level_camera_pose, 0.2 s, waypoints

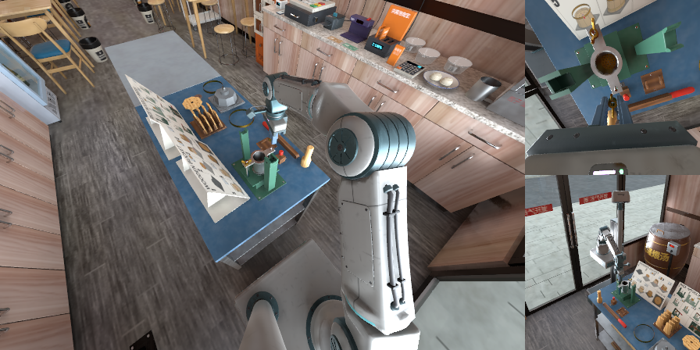R 42 534 497, -1 100 -1, -34 1 94, 16. Base. Head 56 59. Camera 1533, 0 85 52, 100 0 0
R510634374499600499466501594016 B500500500 E500500

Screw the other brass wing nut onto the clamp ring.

R509638376499600499459500591000
